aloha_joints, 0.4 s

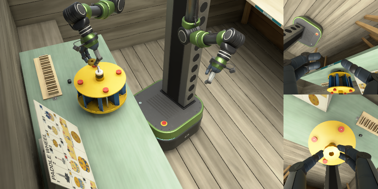R joints -26 51 65 38 -101 116, 645 121 312, 1 -2 -100, 20 -98 2, 31, tips 0 -24 144, 12 24 146, -12 25 146. L joints 80 -8 131 43 -102 155, 233 478 203, 18 -30 -94, 87 50 1, 45, tips 0 32 129, 12 -30 130, -12 -31 131. Torso joints 669. Base. Camera 1189 1131 1230, -45 -54 -71, -76 64 -1
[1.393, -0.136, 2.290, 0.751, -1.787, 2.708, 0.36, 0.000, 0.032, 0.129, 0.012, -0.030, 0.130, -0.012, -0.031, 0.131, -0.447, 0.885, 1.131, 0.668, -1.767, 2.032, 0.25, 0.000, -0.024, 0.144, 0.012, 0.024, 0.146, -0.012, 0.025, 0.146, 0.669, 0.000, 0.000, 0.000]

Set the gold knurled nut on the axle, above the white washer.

[1.384, -0.134, 2.286, 0.744, -1.782, 2.712, 0.36, 0.000, 0.033, 0.130, 0.012, -0.030, 0.130, -0.012, -0.031, 0.131, -0.445, 0.894, 1.110, 0.668, -1.760, 2.025, 0.13, 0.000, -0.005, 0.137, 0.012, 0.009, 0.141, -0.012, 0.007, 0.141, 0.670, -0.044, -0.011, 0.000]
